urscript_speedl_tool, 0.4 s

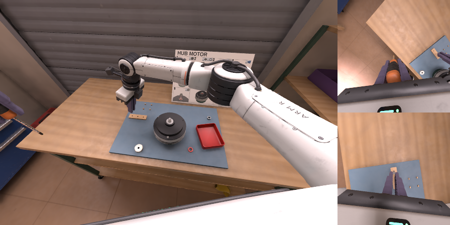R -192 426 394, -26 96 11, 41 1 91, 8. L -445 238 201, 0 100 0, 67 0 74, 29. Base. Head -8 49. Camera 510, 0 75 66, 100 0 0

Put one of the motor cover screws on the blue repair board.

speedl(in_tool([-0.012, -0.002, 0.069, -0.03, 0.02, 0.11]), a=5) # right
rq_move(241) # right
speedl(in_tool([0.000, 0.000, 0.000, 0.00, 0.00, 0.00]), a=5) # left
rq_move(255) # left
set_base([0.000, 0.000, 0.000])
set_head([0.00, 0.00])
